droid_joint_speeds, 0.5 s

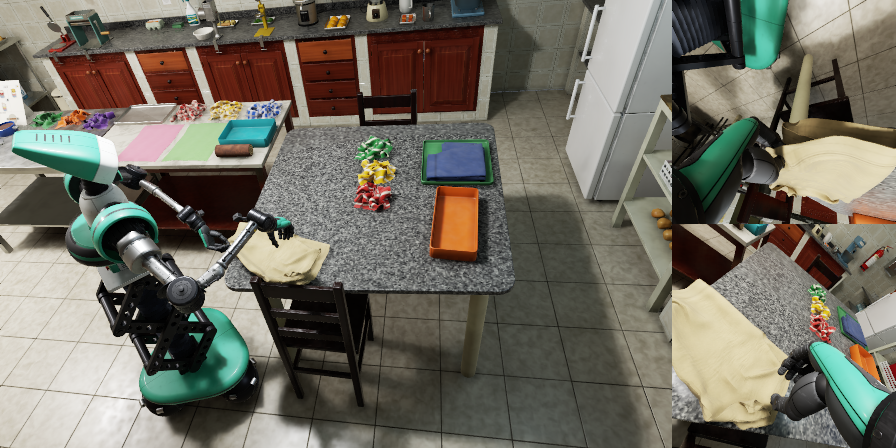R joints 19 70 -8 105 83 -69 -17, 471 -357 979, -5 -2 -100, 83 56 -5, 29, tips 15 25 124, 21 69 126, 4 69 125, -13 69 122, -28 71 110. L joints 45 46 -89 117 -148 30 54, 368 -38 812, 68 -70 -20, 46 20 87, 0, tips 8 -53 118, 20 -48 123, 4 -63 129, -13 -50 122, -28 -51 109. Torso joints 294. Base. Camera 48 -1497 2109, 38 63 -68, 78 -61 -13

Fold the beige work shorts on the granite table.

[-0.05, 0.08, 0.19, -0.32, 0.15, 0.01, -0.17, 0.61, 0.000, -0.009, 0.000, 0.000, 0.009, 0.000, 0.000, 0.008, 0.000, 0.000, 0.008, 0.000, 0.000, 0.009, 0.000, 0.00, 0.00, 0.00, 0.00, 0.00, 0.00, 0.00, 1.00, 0.000, 0.000, 0.000, 0.000, 0.000, 0.000, 0.000, 0.000, 0.000, 0.000, 0.000, 0.000, 0.000, 0.000, 0.000, 0.000, 0.000, 0.000, 0.000]
